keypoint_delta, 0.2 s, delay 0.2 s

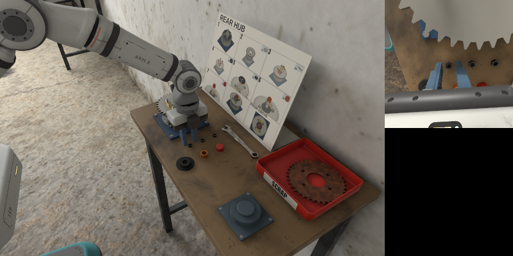R -35 579 625, 0 100 0, 86 0 51, 23. Base. Camera 605, -3 65 76, 100 4 0

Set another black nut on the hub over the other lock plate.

R500511500 B500500500
